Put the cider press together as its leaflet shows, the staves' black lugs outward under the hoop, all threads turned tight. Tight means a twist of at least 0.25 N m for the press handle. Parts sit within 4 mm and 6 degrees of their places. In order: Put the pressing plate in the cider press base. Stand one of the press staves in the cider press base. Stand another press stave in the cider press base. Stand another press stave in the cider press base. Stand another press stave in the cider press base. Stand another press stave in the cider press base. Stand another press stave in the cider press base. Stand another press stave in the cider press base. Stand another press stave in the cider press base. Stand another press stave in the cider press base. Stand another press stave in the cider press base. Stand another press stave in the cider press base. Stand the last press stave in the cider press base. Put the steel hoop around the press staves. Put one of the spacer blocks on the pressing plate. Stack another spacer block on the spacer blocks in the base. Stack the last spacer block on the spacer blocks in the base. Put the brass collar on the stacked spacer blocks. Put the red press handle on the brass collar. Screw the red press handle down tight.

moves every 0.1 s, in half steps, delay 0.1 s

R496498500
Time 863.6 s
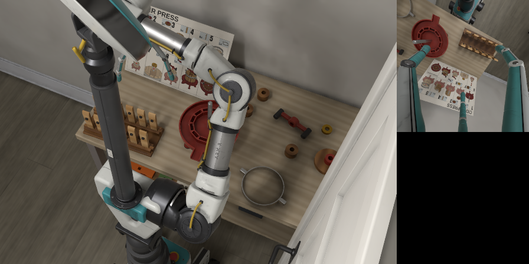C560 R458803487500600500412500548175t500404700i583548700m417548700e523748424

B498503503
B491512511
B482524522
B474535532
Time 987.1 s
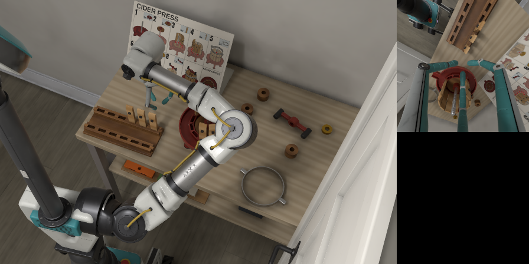C560 R462843478501600500537499593027t500479699i517510700m483510700e524771408

R381560547e429508588
R398558540
R420554529
R441546523
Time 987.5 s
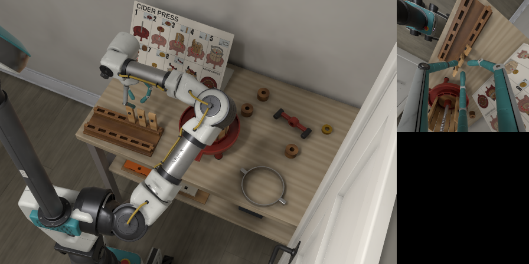C560 R442853486501600500537500593027t500479699i517510700m483510700e511771424

R463530512
hold
R492502502
hold
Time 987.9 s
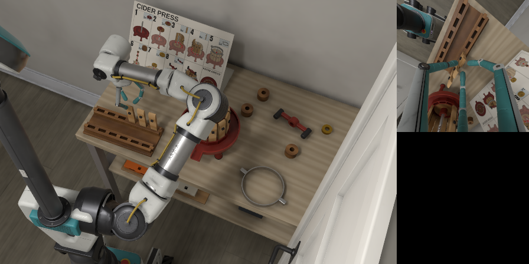C560 R437858489500600500537500593027t500479699i517510700m483510700e506773430

hold
R498498498
hold
hold
hold
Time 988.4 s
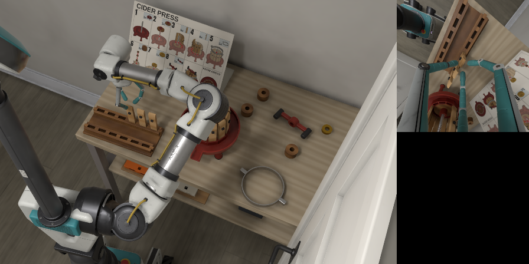C560 R437859489500600500537500593027t500479699i517510700m483510700e506773430

R498512500
R498528500500502500500
R498540500
R498540500
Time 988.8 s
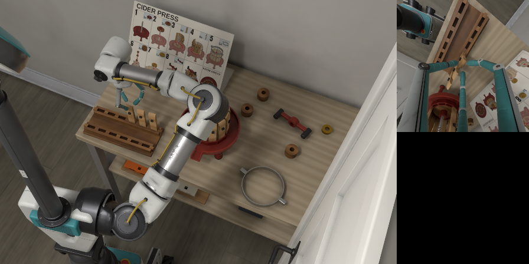C560 R437861489500600500538500593027t500479699i517510700m483510700e506774430

R498534500500502500500e502512506
R498528498t500503500i497498500m503498500
Rt500505500i496497500m505497500
R498508498500500500500t500505500i496497500
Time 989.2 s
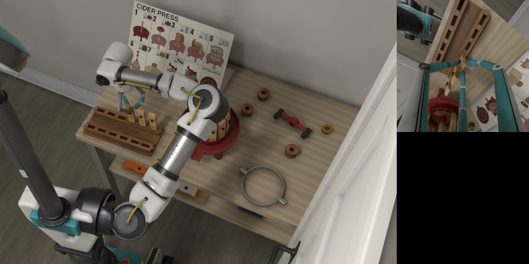C560 R437867489500600500539500592023t500481699i516509700m484509700e506776431

Rt500505500i495497500m505497500
Rt500505500i495498500m505497500
Rt500501500i495498500m505497500
Rt500499500i500499500m505496500
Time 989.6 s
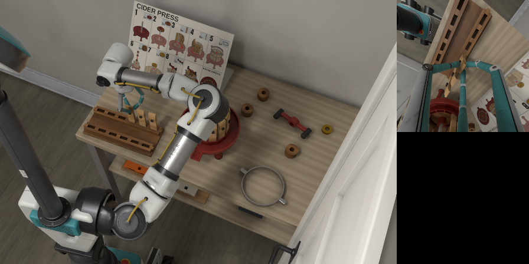C560 R437868489500600500538500592012t500486700i510507700m490506700e506777432

Rm506496499
Rt500503499i498498499m502498499
Rt500519493i479488490m520488489
Rt500534485i461478477m537477476
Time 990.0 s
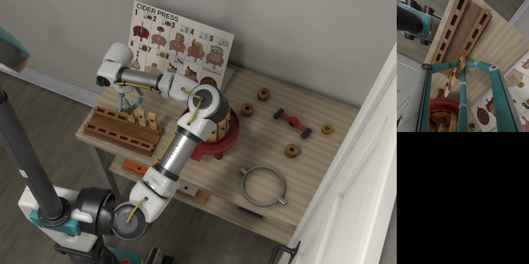C560 R437868489500600500538500592008t500485700i508505699m495505700e506777432

Rt500543477i454472467m547470465
R496494498t500541479i454472467m546471466
R496476498
R496450498
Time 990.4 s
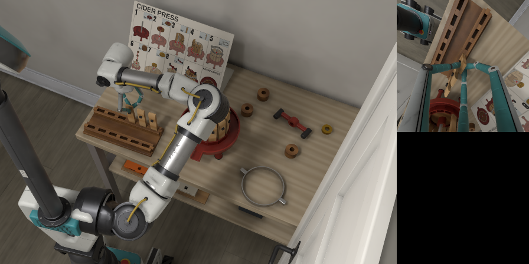C560 R437868489500600500538500592003t500489698i504505697m498505698e506777432

R498420498
R498396498
R498374498e489452475
R502360496e488448471
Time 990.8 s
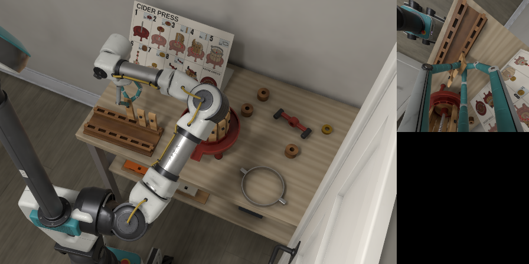C560 R437855489499600500538500592003t500489697i504505697m498505698e506773429

R527372480500508498500e509452454
R561400457500518498500e538466436
R596444437500528498500e571484416
R617482425500534498500
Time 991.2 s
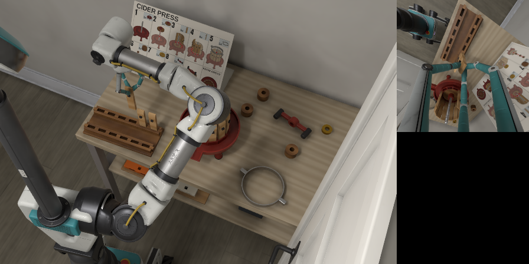C560 R443835485500600501544499590003t500489697i504505697m498505698e507765422

R627508419500538498500
R629516417500538498500
R629518415500538498500e593540385
R627518417502538496500e585548385
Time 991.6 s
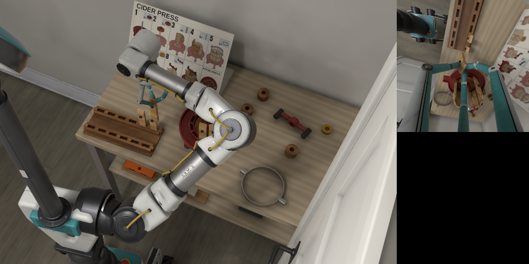C560 R465836472501600501562499578003t500489697i504505697m498505698e523767405

R621520425502536496500e575552388
R610524438500532496500e562556405
R586532463500522498500
R559536487
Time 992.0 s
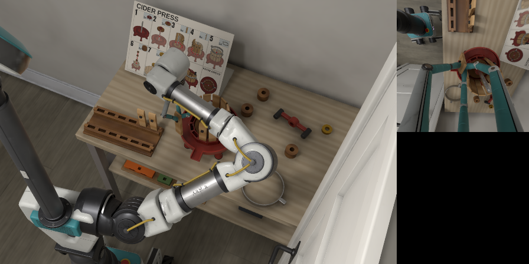C560 R486840460502600503577497564003t500489697i504505697m498505698e536775386

R532528500
hold
hold
hold
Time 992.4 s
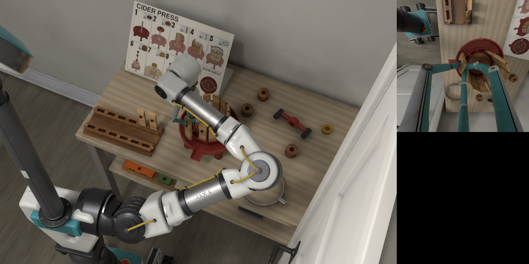C560 R492844460502600502579497562003t500489697i504505697m498505698e540780382

hold
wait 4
R508500506502504500500
R519504513502508500500
R529506518502510500500
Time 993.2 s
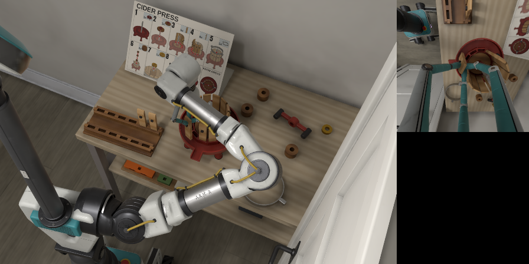C560 R492844460503600503579496561003t500489697i504505697m498505698e540780382

R531508520502508500500
R521506515
R512508509
R504508502502500500500
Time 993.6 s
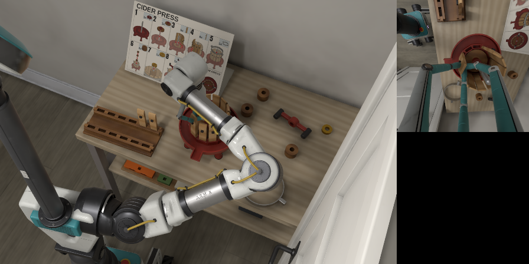C560 R497846463502600503582496558003t500489697i504505697m498505698e541782382

R500510500
R496512498
R496512498
R496510498
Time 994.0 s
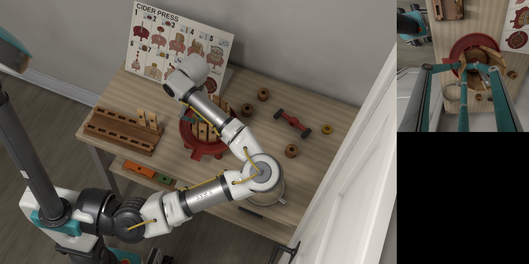C560 R498848464502600504582496558003t500489697i504505697m498505698e541784382

hold
hold
hold
R496506500
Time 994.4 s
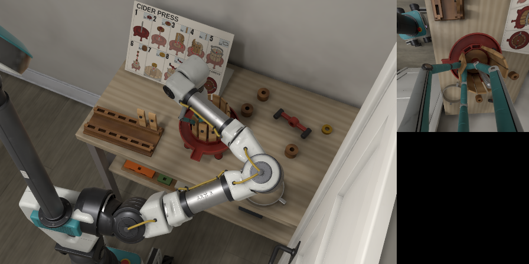C560 R498850464502600504582496558003t500489697i504505697m498506698e541784382

R496514500
R498518498
R498516498t500530487i464477478m535476477
Rt500510496i487492494m513491494
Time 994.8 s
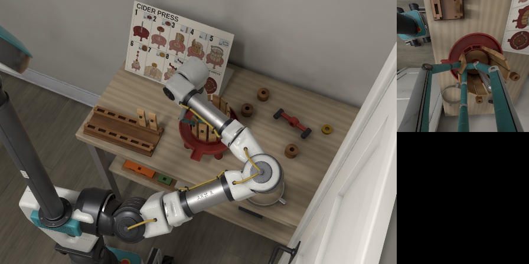C560 R498852464502600504582496558003t500489697i504505697m498506698e542785382

R498504500t500499500i501500500m499500500
Rt500499500i501501500m499501500
Rt500499500i501501500m499501500
Rt500499500i501500500m499500500
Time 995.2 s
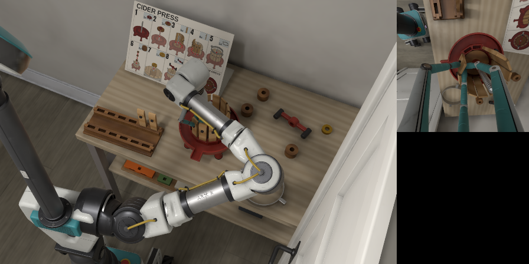C560 R498853464502600504582496558008t500486698i507507698m496507699e542786382

Rt500495500i506502500m494502500
Rt500492501i507503501m490503501
Ri507502501m490502500
Rt500498501i504501501m494501500
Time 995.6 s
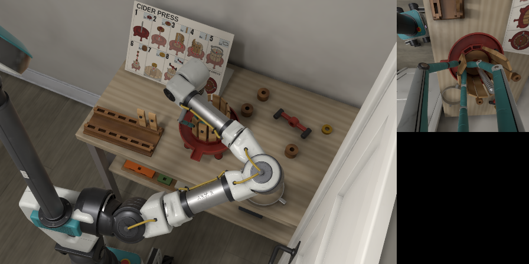C560 R498853464502600504582496558022t500479699i513509699m488510699e542786382

Rt500502500i503500500
R498496498t500503500
Ri501500500
R498496500
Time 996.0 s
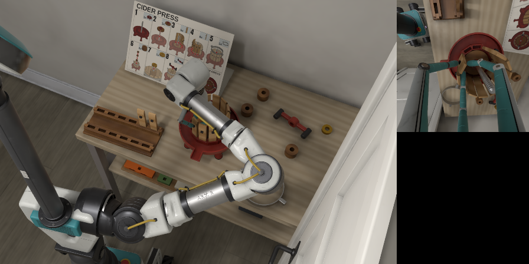C560 R498853464502600504582496558025t500481699i517509699m484510699e542786382

R498492500
R498474500e496488496
R494450500500498500500t500499500i501501500m498500500
R478430505500488500500
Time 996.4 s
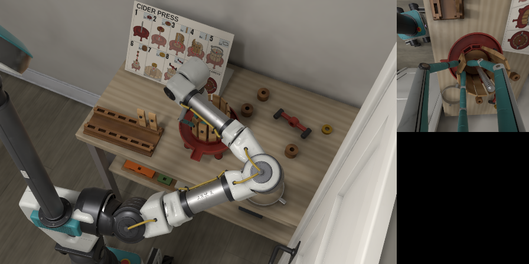C560 R498851464502600504582496558025t500481699i517510699m484510699e542785382

R453428515498474500500
R418458531498466500500
R387496544496462500500e457462582
R369526551496462500500e448466595
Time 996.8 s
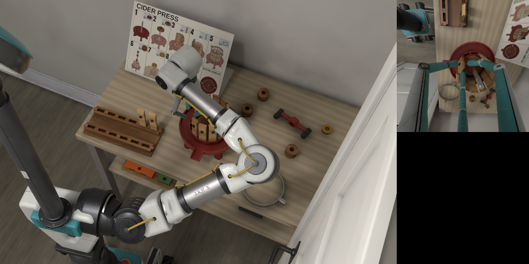C560 R490842468501600504573497568028t500480699i518510699m482510699e538779386

R361538552496462502500e442474603
R361540552498462502500e438484605
R365540552498462502500e434492602
R379542545500466502500e439502593
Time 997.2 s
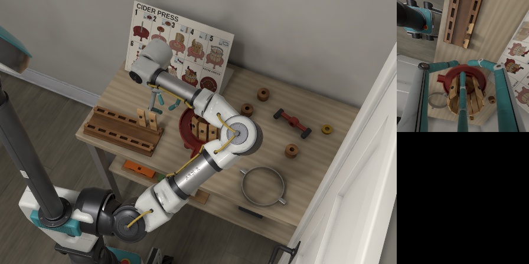C560 R467848477501600501556499583028t500480699i518510699m482510699e527773404

R396544538500470502500e445508579
R418544529500476502500
R439540521500480502500
R463528512
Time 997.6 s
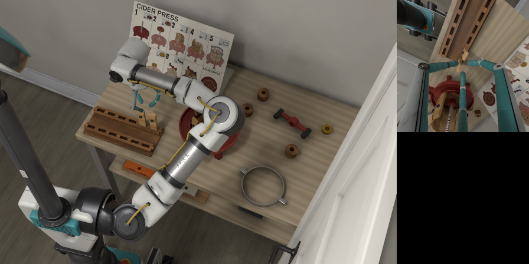C560 R450856483500600500541500591028t500480699i518510699m482510699e516773419

hold
hold
hold
hold
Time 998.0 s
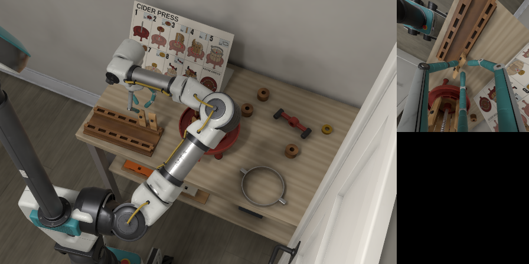C560 R447859484500600500537500593028t500480699i518510699m482510699e514774423

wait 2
R498512500
R498528502
R498538502
R498538502
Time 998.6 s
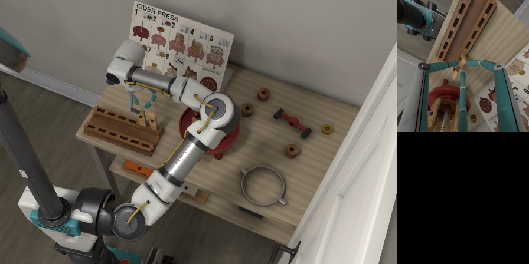C560 R447861485500600500537500593028t500480699i518510699m482510699e514775423

R496532500
R498528498t500502500i498499500m502499500
R498518498t500504500i496498500m504498500
Ri496498500
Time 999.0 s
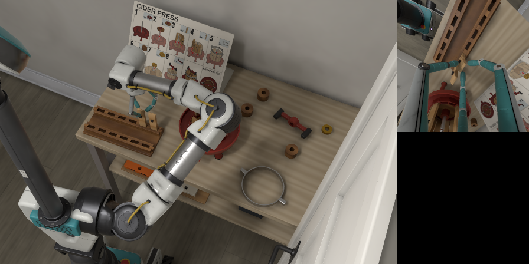C560 R447867485500600500537500593027t500481699i517510699m483510699e515778425

Rt500504500i496498500m504498500
Rt500504500i496498500m503498500
Rt500504500i496498500m503498500
Rt500499500i496497500m504498500
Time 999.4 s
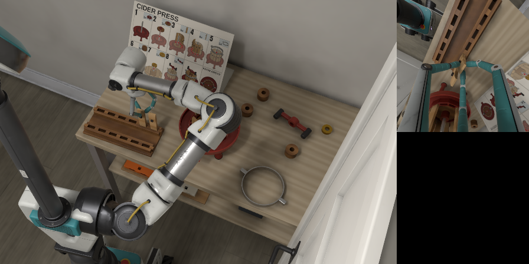C560 R447868485500600500537500593016t500486699i512508699m487507699e515779425

Ri496497500m499500500
Ri496497500
Rt500501500i499499500m501499500
Rt500517494i482488491m522488491
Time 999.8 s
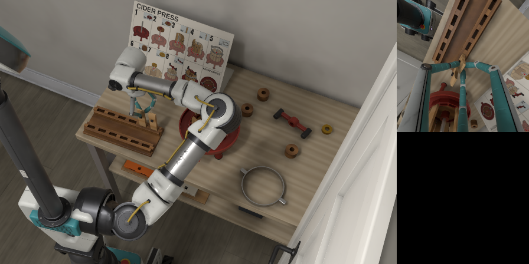C560 R447868485500600500537500593013t500484699i508505700m488507699e515779425

Rt500532486i464478477m540477478
R496496498t500542478i455471467m544473469
R496478498t500540479i456472467m543473469
R496458498t500539480i456471467e499482490
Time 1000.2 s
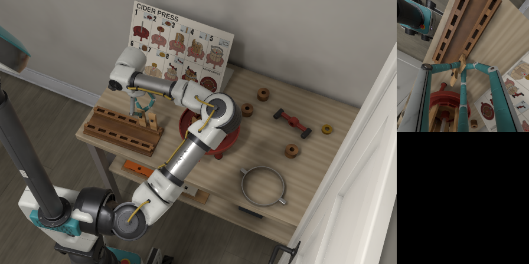C560 R447868485500600500537500593003t500488697i503505698m496505697e515779425

R498432500t500538481e495472486
R498414498e493466484
R498392500e491460479
R498376498e489456477
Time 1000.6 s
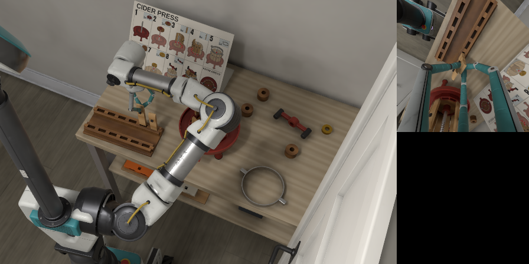C560 R447859485500600500537500593002t500489697i503505698m497505697e514774423

R508370492500506500500e492456471
R523382487498514498500e500460464
R547420477500538498500e519472453
R570462468500564498500e538484440
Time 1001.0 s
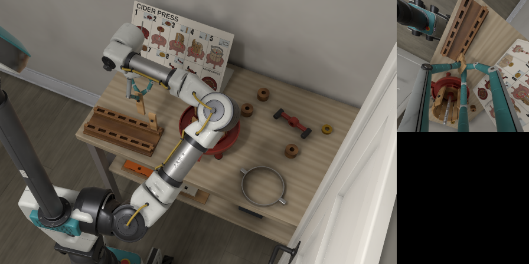C560 R449839484500600500540500592002t500489697i503505698m497505697e513767418

R589496459500582498500e552496429
R599512456500590496500
R603518454500590496500
R603520454502590496500
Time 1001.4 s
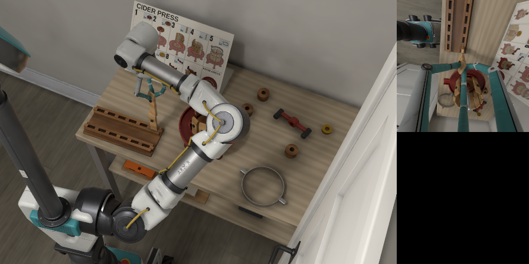C560 R463835479501600501574499568002t500489697i503505698m497505697e520765407

R597524457502584496500
R586528467502572496500e544522438
R569534478500548498500e534524458
R551536491500524498500e526524473
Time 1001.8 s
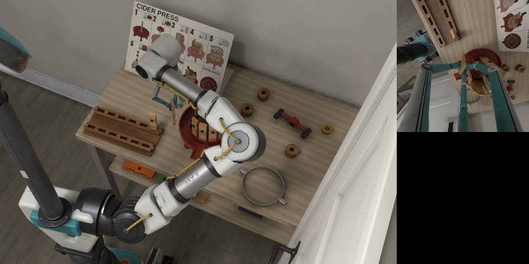C560 R480839472503600501597497524002t500489697i503505698m497505697e529768395

R528526496
hold
hold
hold
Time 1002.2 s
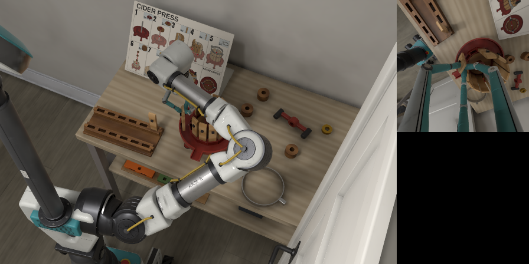C560 R487844471503600500599497514002t500489697i503505698m497505697e532771392

hold
hold
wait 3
R510498501502502500500
R524500501504504502500
